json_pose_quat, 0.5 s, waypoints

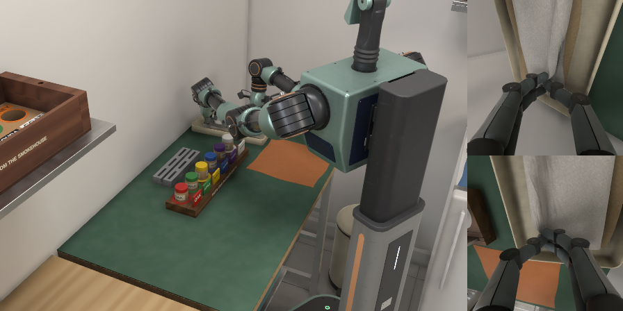R 604 -89 40, -12 16 -98, 50 -84 -20, 0, tips 0 -5 146, 12 3 147, -12 5 147. L 750 9 49, 41 -44 -80, -38 71 -59, 0, tips 0 5 146, 12 -3 148, -12 -4 147. Base. Camera -836 1111 1106, 67 -51 -54, -60 -80 2
{"right": {"position": [0.604, -0.089, 0.040], "rotation": [0.095, -0.959, -0.263, 0.036], "gripper": 0.000, "thumb": [0.000, -0.005, 0.146], "index": [0.012, 0.003, 0.147], "middle": [-0.012, 0.005, 0.147]}, "left": {"position": [0.750, 0.009, 0.049], "rotation": [0.148, -0.251, 0.914, -0.282], "gripper": 0.000, "thumb": [0.000, 0.005, 0.146], "index": [0.012, -0.003, 0.148], "middle": [-0.012, -0.004, 0.147]}, "base": [0.000, 0.000, 0.000]}

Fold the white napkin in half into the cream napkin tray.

{"right": {"position": [0.603, -0.088, 0.048], "thumb": [0.000, 0.019, 0.133], "index": [0.012, -0.013, 0.138], "middle": [-0.012, -0.014, 0.138]}, "left": {"position": [0.750, 0.009, 0.050], "thumb": [0.000, -0.018, 0.132], "index": [0.012, 0.016, 0.137], "middle": [-0.012, 0.015, 0.138]}}
